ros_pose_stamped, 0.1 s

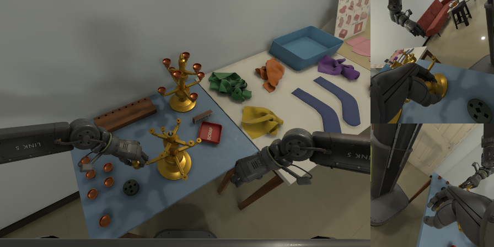R 293 -181 182, 0 0 -100, -26 97 0, 20, tips 13 23 105, 20 56 105, 5 56 106, -8 34 55, -18 33 50. L 357 167 171, 0 0 -100, -3 100 0, 22, tips 13 -21 104, 20 -55 105, 5 -56 106, -9 -35 47, -18 -35 43. Base. Head 0 54. Camera 126 0 730, 58 0 -81, 0 -100 0
right_pose: {position: {x: 0.2935, y: -0.1805, z: 0.1823}, orientation: {x: -0.132, y: 0.991, z: -0.001, w: 0.002}}
right_gripper: {position: 0.0202}
right_thumb: {thumb_x: 0.0128, thumb_y: 0.0232, thumb_z: 0.1047}
right_index: {index_x: 0.0200, index_y: 0.0559, index_z: 0.1054}
right_middle: {middle_x: 0.0048, middle_y: 0.0560, middle_z: 0.1055}
right_ring: {ring_x: -0.0081, ring_y: 0.0340, ring_z: 0.0550}
right_little: {little_x: -0.0181, little_y: 0.0328, little_z: 0.0498}
left_pose: {position: {x: 0.3570, y: 0.1670, z: 0.1710}, orientation: {x: -0.013, y: 1.000, z: -0.002, w: 0.000}}
left_gripper: {position: 0.0222}
left_thumb: {thumb_x: 0.0134, thumb_y: -0.0210, thumb_z: 0.1045}
left_index: {index_x: 0.0198, index_y: -0.0554, index_z: 0.1049}
left_middle: {middle_x: 0.0054, middle_y: -0.0561, middle_z: 0.1057}
left_ring: {ring_x: -0.0088, ring_y: -0.0353, ring_z: 0.0472}
left_little: {little_x: -0.0182, little_y: -0.0351, little_z: 0.0428}
base: {forward: 0.0000, left: 0.0000, turn_left: 0.000}
head: {pan: 0.001, tilt: 0.950}

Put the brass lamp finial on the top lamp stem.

right_pose: {position: {x: 0.2930, y: -0.1807, z: 0.1823}, orientation: {x: -0.132, y: 0.991, z: 0.000, w: 0.002}}
right_gripper: {position: 0.0207}
right_thumb: {thumb_x: 0.0130, thumb_y: 0.0233, thumb_z: 0.1047}
right_index: {index_x: 0.0200, index_y: 0.0560, index_z: 0.1054}
right_middle: {middle_x: 0.0048, middle_y: 0.0561, middle_z: 0.1055}
right_ring: {ring_x: -0.0081, ring_y: 0.0339, ring_z: 0.0548}
right_little: {little_x: -0.0179, little_y: 0.0329, little_z: 0.0498}
left_pose: {position: {x: 0.3903, y: 0.1300, z: 0.2255}, orientation: {x: -0.013, y: 1.000, z: -0.003, w: 0.001}}
left_gripper: {position: 0.0072}
left_thumb: {thumb_x: 0.0143, thumb_y: -0.0364, thumb_z: 0.1006}
left_index: {index_x: 0.0189, index_y: -0.0494, index_z: 0.1032}
left_middle: {middle_x: 0.0053, middle_y: -0.0472, middle_z: 0.1025}
left_ring: {ring_x: -0.0090, ring_y: -0.0355, ring_z: 0.0470}
left_little: {little_x: -0.0178, little_y: -0.0351, little_z: 0.0427}
base: {forward: 0.0002, left: 0.0000, turn_left: 0.000}
head: {pan: 0.003, tilt: 0.949}
